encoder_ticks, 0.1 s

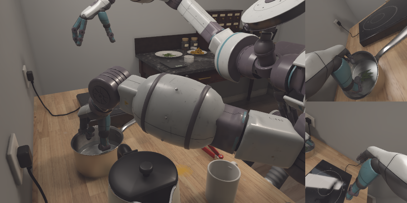R joints 14 128 37 99 107 -62 33, 741 -368 322, 0 0 -100, 100 0 0, 119, tips 21 -14 152, 30 130 154, 6 130 155. L joints 126 33 -82 84 98 -61 -23, 858 12 75, 11 2 -99, -34 94 -2, 33, tips 23 -21 138, 24 -95 140, 9 -54 90. Torso joints 318. Camera 937 610 489, -38 -82 -43, -90 43 -1
2204,3499,2468,3175,3263,1340,2428,119,21,-14,152,30,130,154,6,130,155,3479,2421,1115,3002,3166,1351,1789,33,23,-21,138,24,-95,140,9,-54,90,318

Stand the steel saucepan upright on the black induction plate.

2204,3499,2468,3175,3263,1340,2428,119,21,-14,152,30,130,154,6,130,155,3486,2420,1120,2999,3169,1342,1791,33,23,-22,138,24,-95,140,9,-54,93,318
